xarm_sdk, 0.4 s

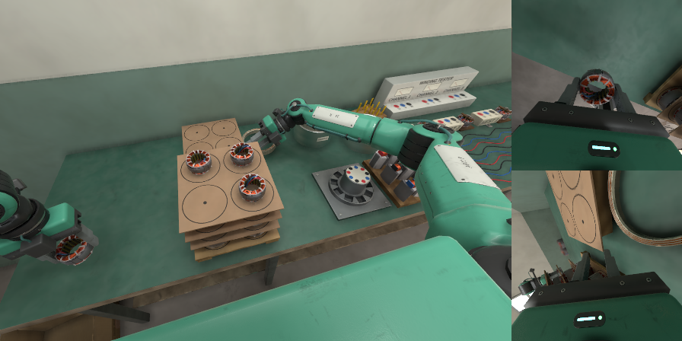R 675 -156 81, 0 82 -57, 0 -57 -82, 28. L 392 325 149, -1 0 -100, 26 -97 0, 63. Base. Head -16 50. Camera 129 -20 612, 62 -17 -77, -27 -96 0
right.set_servo_cartesian([674.6, -156.0, 81.5, -124.8, 0.2, 0.1])
right.set_gripper_position(218)
left.set_servo_cartesian([391.9, 324.9, 149.4, -179.8, 0.7, 15.0])
left.set_gripper_position(488)
base.move(0.0, 0.0, 0.0)
head.move(-15.5, 49.8)

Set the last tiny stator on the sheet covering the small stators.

right.set_servo_cartesian([674.2, -156.1, 81.5, -124.7, 0.2, 0.1])
left.set_servo_cartesian([396.1, 233.9, 191.6, -179.7, 0.7, 15.0])
left.set_gripper_position(411)
base.move(0.1, 0.1, 0.0)
